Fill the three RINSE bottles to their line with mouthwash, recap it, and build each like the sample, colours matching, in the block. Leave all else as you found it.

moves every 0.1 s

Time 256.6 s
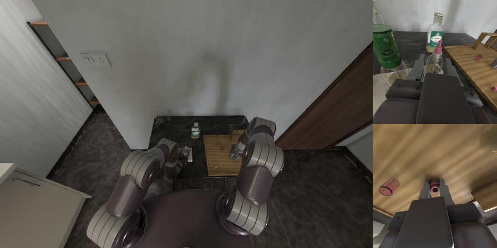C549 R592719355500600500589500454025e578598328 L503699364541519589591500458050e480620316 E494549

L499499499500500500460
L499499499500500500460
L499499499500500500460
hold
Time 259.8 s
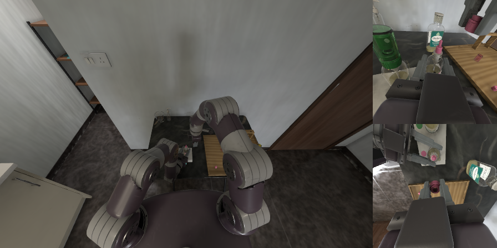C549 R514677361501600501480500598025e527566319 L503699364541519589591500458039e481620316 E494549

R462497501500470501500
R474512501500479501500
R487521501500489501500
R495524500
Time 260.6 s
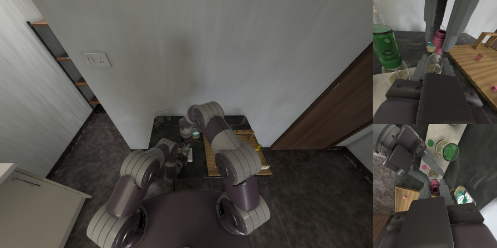C549 R502685362500600500449500586025e520573322 L503699364541519589591500458039e481620316 E494549

hold
hold
hold
R500501497500499499500
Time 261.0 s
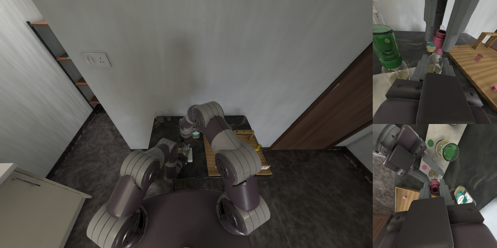C549 R502685362500600500449500586025e520573322 L503699364541519589591500458039e481620316 E494549

R500502496
R500504497
R500505499
R500504499
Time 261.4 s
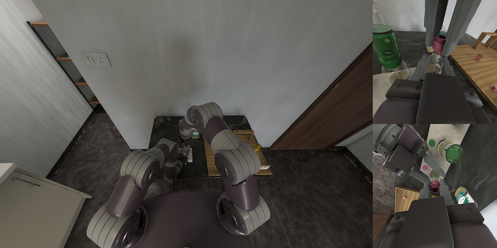C549 R502687361501600500448500586025e519575322 L503699364541519589591500458039e481620316 E494549

R500502499
R500501499
hold
hold
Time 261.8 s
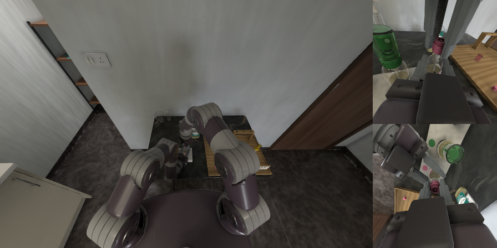C549 R502688361501600500448500586025e519575323 L503699364541519589591500458039e481620316 E494549

hold
hold
hold
hold
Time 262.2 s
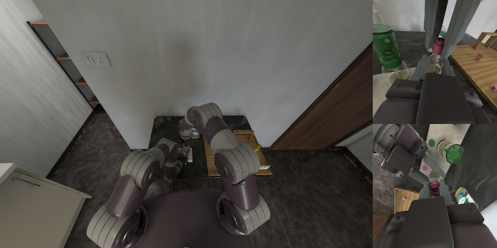C549 R502688361501600500448500586025e519575323 L503699364541519589591500458039e481620316 E494549

hold
R499500499500500501500
R499502499
R500502499
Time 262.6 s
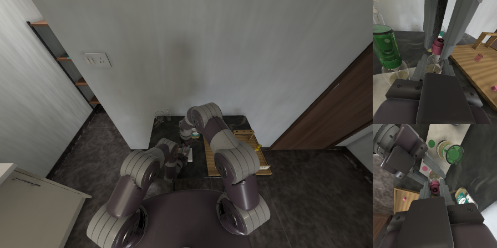C549 R502688361500600500448500586025e519576323 L503699364541519589591500458039e481620316 E494549

R500501499
R499500500
R499501500
R500502499
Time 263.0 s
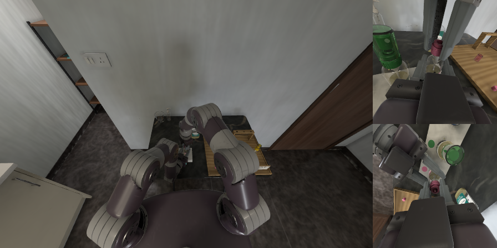C549 R502689361500600500448500586025e519576323 L503699364541519589591500458039e481620316 E494549

hold
R500501499
hold
hold
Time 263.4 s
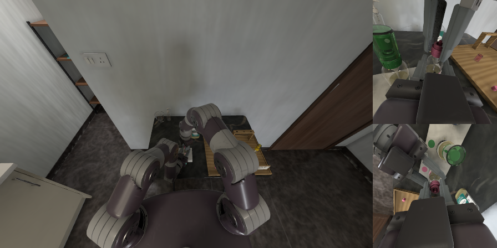C549 R502690361500600500448500586025e519577323 L503699364541519589591500458039e481620316 E494549

hold
R500501499
R500503499500503500500
R500503499500523500500
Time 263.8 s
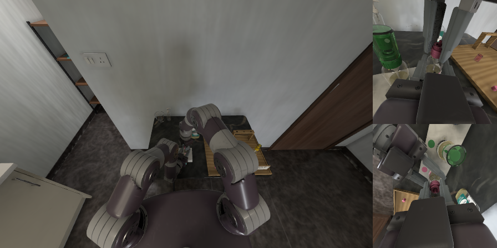C549 R502691361500600500450500586025e519577324 L503699364541519589591500458039e481620316 E494549

R500501499500544500500
R500500499500553501500
R500500499500555501500
R500500499500555500500
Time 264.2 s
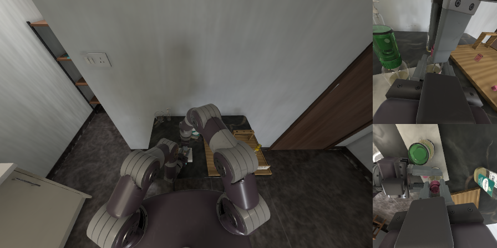C549 R502691361500600500521500598025e519577324 L503699364541519589591500458039e481620316 E494549

R500500499500555500500
R500500498500555501500
R500500498500555501500
R500500498499555501500
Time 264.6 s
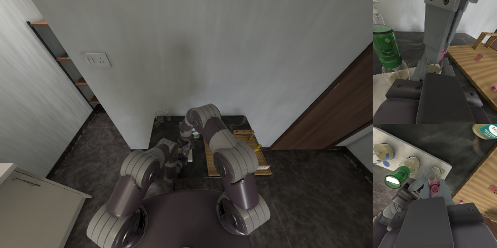C549 R502691362500600501586499551025e518577324 L503699364541518589591500458039e481620316 E494549

R499500498499555501500
R499500498499555501500
R499500498500555501500
R499500498500555502500
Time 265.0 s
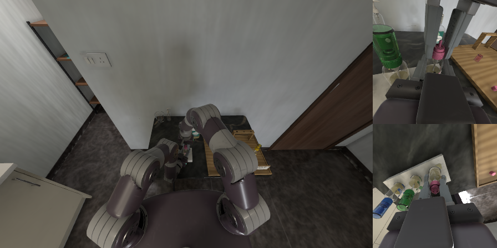C549 R502691362501600500596499470025e518578324 L502699364541519589591500458039e480620316 E494549

R499500498500555502500
R498500498500555502500
R498500498500555502500
R498500498500555502500
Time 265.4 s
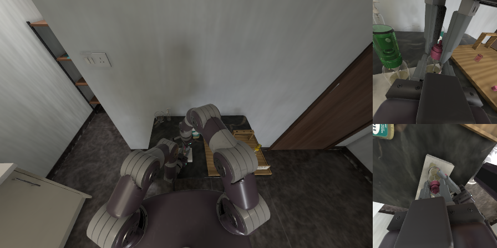C549 R502691361501600500542500409025e518578324 L502699364541518589591500458039e480620316 E494549

R498500499500555502500
R498500499500555501500
R498500499500555501500 L501499499
R498500499500555501500
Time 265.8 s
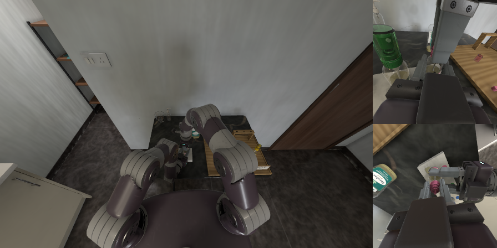C549 R502691361501600500462500408025e518578324 L502699364541519589591500458039e480620316 E494549

R498500499500552501500
R498500499501532501500
R498500500501511501500
hold
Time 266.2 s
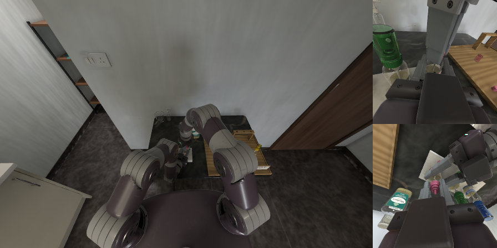C549 R502691361501600500422500437025e518578324 L502699364541519589591500458039e480620316 E494549

hold
R498500500500500501510
hold
hold
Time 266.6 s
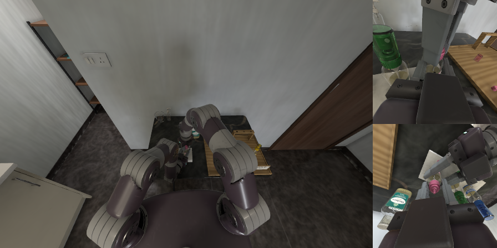C549 R502692361500600499422500438035e518578324 L503699364541519589591500458039e481620316 E494549

hold
R500499499501487500500
R500499499501465500500
R500498499500451500500
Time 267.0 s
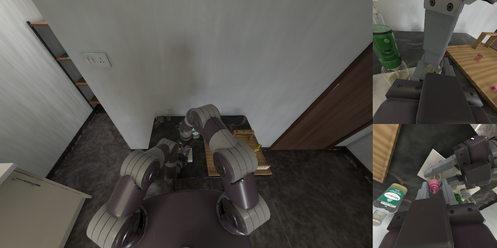C549 R502692361500600500439500421035e518578324 L503699364541519589591500458039e481620316 E494549

R500498499500446500500
R500499499501446500500
R500499499501446499500
R500499499501445499500
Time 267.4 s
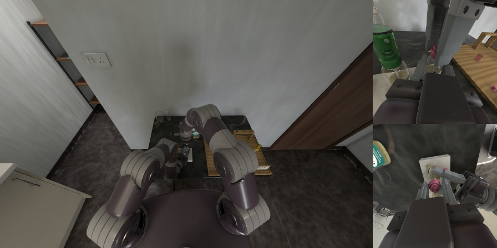C549 R502691361500600500506500400035e518578324 L503699364541519589591500458039e481620316 E494549

R500499499500445500500
R500499499500446500500
R500499499500446499500
R500499499501446499500
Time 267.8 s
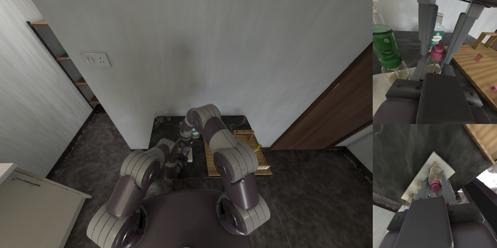C549 R502691361500600500583500445035e518578324 L503699364541519589591500458039e481620316 E494549

R500499499501446500500
R500499499500446499500
R500499499500446499500
R500499499500445499500
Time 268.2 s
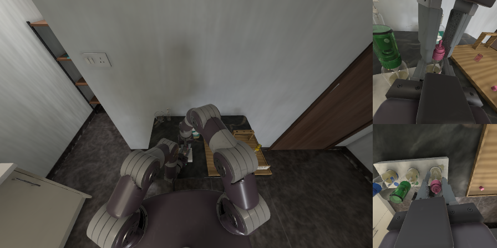C549 R502691361500600500597500523035e518578324 L503699364541519589591500458039e481620316 E494549

R500499499500445500500
R500499499501446500500
R500499499501446499500
R500499499501446499500
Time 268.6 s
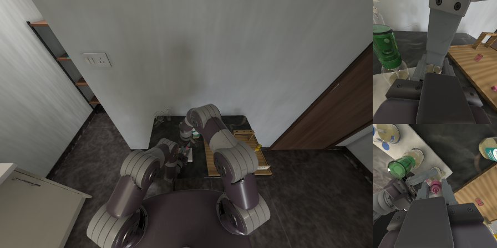C549 R502691361500600500549500587035e518578324 L503699364541519589591500458039e481620316 E494549

R500499499500446500500
R500499499500446499500
R500499499501445499500
R500500499501445500500
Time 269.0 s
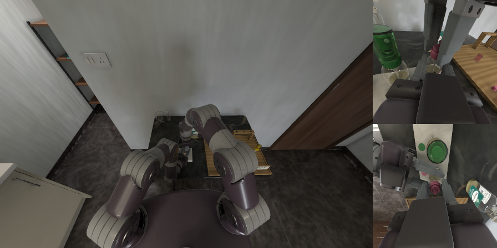C549 R502691361500600500469500595035e518578324 L503699364541519589591500458039e481620316 E494549

R500499499500446500500
R500499499500446499500
R500499499501446499500
R500499499501446500500
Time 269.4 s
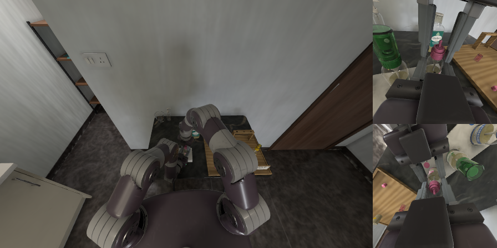C549 R502691361500600500409500542035e518578324 L503699364541519589591500458039e481620316 E494549

R500499499501446500500
R500499499500458500500
R500499499500479500500
hold
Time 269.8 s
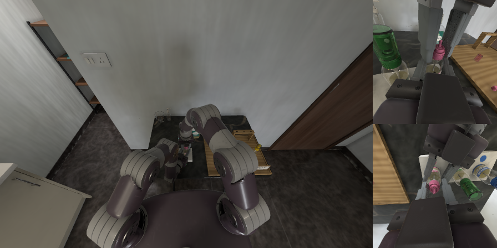C549 R502691361500600500401500484035e519578324 L503699364541519589591500458039e481620316 E494549

hold
R500499499500501500465
hold
hold
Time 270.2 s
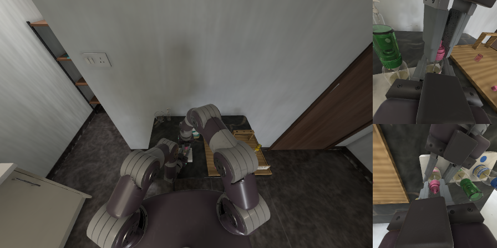C549 R502691361500600500401500484025e519578324 L503699364541519589591500458039e480620316 E494549

hold
R499499499500512500500
R499499499500534500500
R499500499500550501500
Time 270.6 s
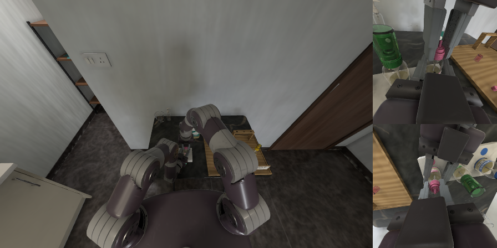C549 R502691361500600500400500498025e519578324 L503699364541519589591500458039e481620316 E494549

R499500499500555501500
R499500499500555501500
R499500499499555501500
R499499499499555501500
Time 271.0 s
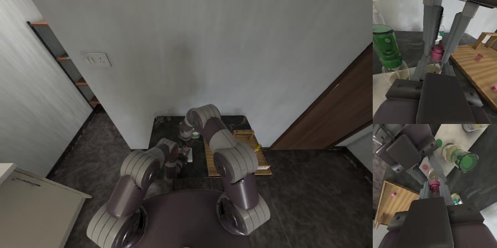C549 R502691361500600500437500578025e519578324 L503699364541519589591500458039e481620316 E494549

R499499499500555501500
R499499499500555501500
R499499499500555501500
R499500499499555501500
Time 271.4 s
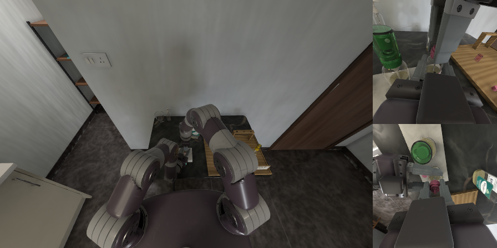C549 R502691361501600500514499599025e518578324 L503699364541519589591500458039e481620316 E494549

R499500499500555502500
R499499499500555502500
R499499499500555502500
R498500499500555501500
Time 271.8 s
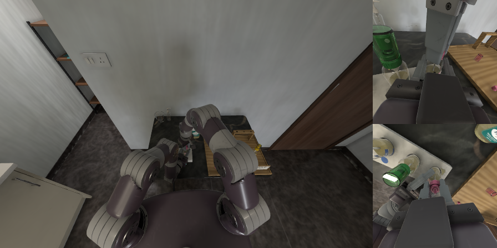C549 R502692361501600500583499556025e518578324 L503699364541519589591500458039e481620316 E494549

R498500499500555501500
R499499499500554502500
R499499499500554502500
R499499499500555502500
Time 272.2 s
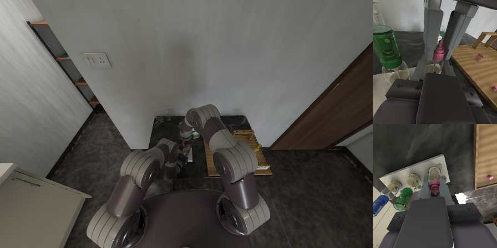C549 R502692361501600500597499478025e518578324 L503699364541519589591500458039e481620316 E494549

R498500499500554502500
R498500499500554502500
R499499499501555501500
R499499499501555501500
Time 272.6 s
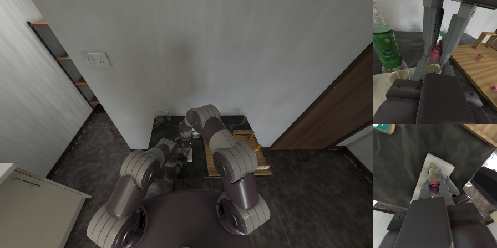C549 R502692361501600500550499413025e518578324 L503699364541519589591500458039e481620316 E494549

R499500499501554502500
R499500499501554502500
R499500499500554501500
R499500500500555501500
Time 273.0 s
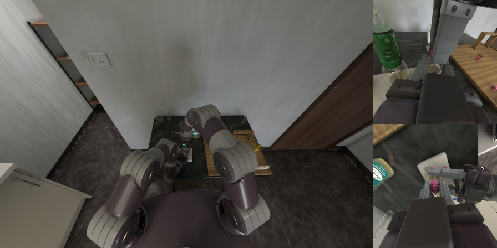C549 R502692361500600500472500404026e518578324 L503699364542519589590500457039e480620316 E494549

R499500499500556501500
R499500498500544501500
R500500498500522500500
R500500498
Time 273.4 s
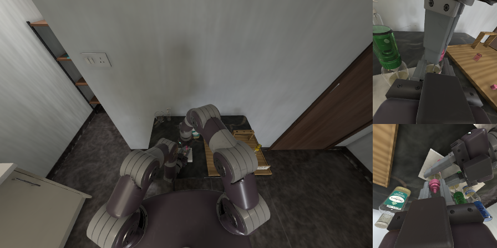C549 R502692362500600501423501436026e518578324 L503699364543519588590500456039e480620316 E494549

hold
hold
R500500497499501500514
hold
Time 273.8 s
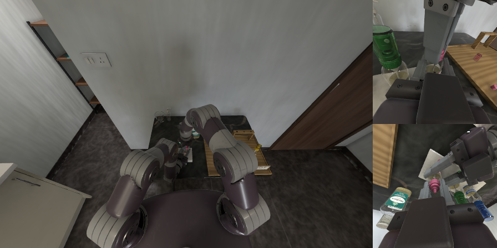C549 R502692362500600501423501436025e518578324 L503699364543519589590500457039e480620316 E494549

hold
R500499499
R500495500
R500489499
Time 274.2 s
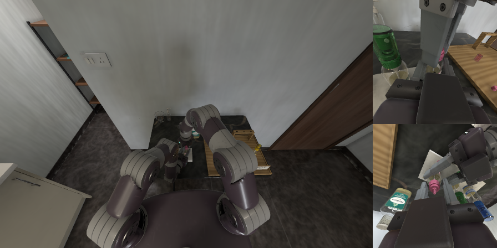C549 R502691361500600500422500437039e518578324 L503699364541519589591500458039e481620316 E494549

R500481499
R500474499
R505473497500494500496
R512477494500483500500
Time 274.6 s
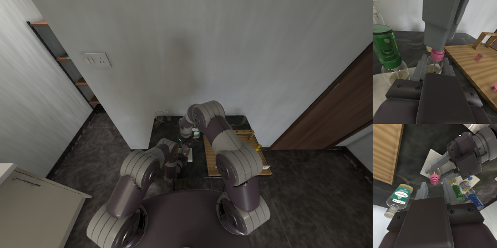C549 R502683361500600500423500436039e520571320 L503699364541519589591500458039e481620316 E494549

R522487489500470500500
R531501485500458499500
R536511483500451499500
R538516482500449499500
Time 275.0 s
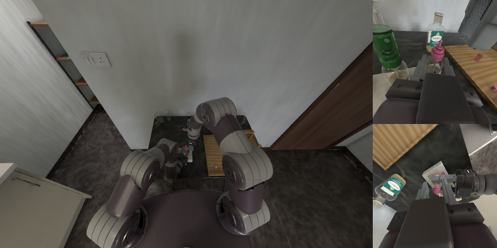C549 R513680356500600500464500407035e527566318 L503699364541519589591500458039e481620316 E494549

R538517482500449499500
R538517482500449499500
R539517482500449499500
R540518481501448499500
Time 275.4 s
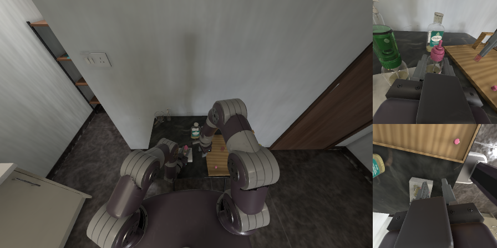C549 R531689348499600500548500412035e536568320 L503699364541519589591500458039e481620316 E494549

R540518481501449499500
R540518481500449498500
R540520481500450498500
R538522482500453499500
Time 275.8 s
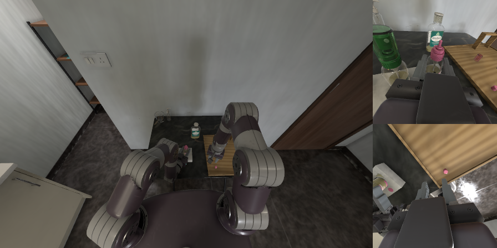C549 R549698340499600500595501470035e548573322 L503699364541519589591500458039e480620316 E494549

R528525486500465499500
R514529492501482499500
R504524496501494499500
R500511498
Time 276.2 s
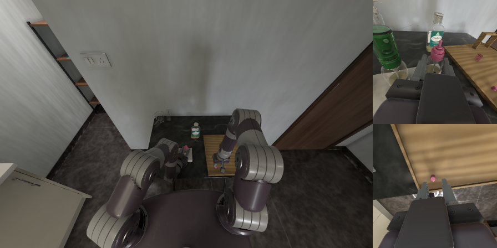C549 R556708336499600500600501503035e554583325 L503699364541519589591500458039e480619316 E494549

hold
R500499499500500500500
hold
hold
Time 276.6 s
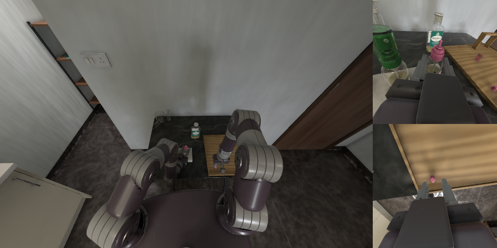C549 R556710336500600500600500503035e555583325 L503699364541519589591500458039e480620316 E494549

hold
R496508501
R494516502
R495518501
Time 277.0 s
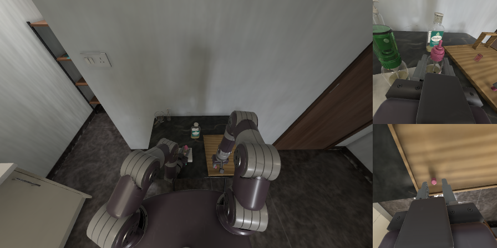C549 R555713337500600500600500503035e554587327 L503699364541519589591500458039e480620316 E494549

R498516500
R499509499
hold
R499499499
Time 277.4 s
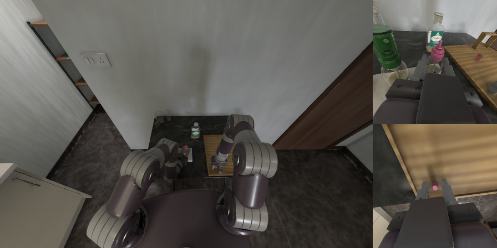C549 R555718337500600500600500503035e553592327 L503699364541519589591500458039e480620316 E494549

R500499499501500500464
R500499499
R499499499500500500500
R499499499
